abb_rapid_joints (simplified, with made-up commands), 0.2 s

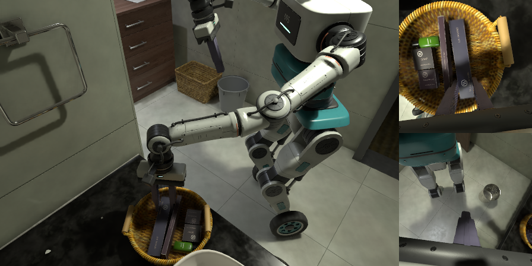R joints 106 -4 -87 62 -57 98 -88, 395 101 292, -31 12 -94, 36 93 1, 0. L joints 70 32 -62 31 60 -82 -105, 612 456 23, 2 12 -99, 98 -21 0, 35. Torso joints 334. Camera 556 939 746, -8 -75 -66, -99 11 0
T_ROB_R: MoveAbsJ [105.8,-4.2,-87.5,62.4,-56.9,97.9,-88.3], v10, fine, tool0;
T_ROB_R: g_MoveTo 0.0;
T_ROB_L: MoveAbsJ [69.9,31.7,-61.7,31.2,59.9,-82.3,-104.9], v10, fine, tool0;
T_ROB_L: g_MoveTo 34.7;
Set_torso [334.0];

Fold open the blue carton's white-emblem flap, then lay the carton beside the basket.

T_ROB_R: MoveAbsJ [104.5,-4.6,-87.6,60.2,-56.3,97.5,-87.6], v50, fine, tool0;
T_ROB_L: MoveAbsJ [70.6,32.7,-61.5,33.2,59.8,-84.1,-104.2], v80, fine, tool0;
T_ROB_L: g_MoveTo 31.9;
